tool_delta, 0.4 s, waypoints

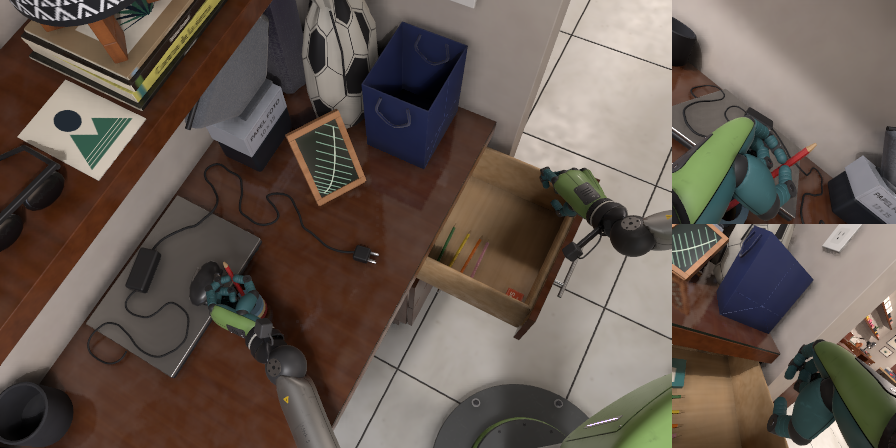R 332 1144 537, -19 91 38, -41 -42 81, 14, tips 18 26 106, 17 67 107, 6 44 74, -9 40 66, -21 39 59. L -310 1071 358, -8 24 97, 100 0 8, 0, tips 18 -36 106, 19 -54 108, 6 -44 69, -10 -41 61, -22 -40 55. Camera 1447, -9 92 39, 100 10 0

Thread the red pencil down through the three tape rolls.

R500500500500500500501i500500500m500500500r500500499l500500500 L469501502500499501500t500499499i500501499m500500500r500500500l500500500
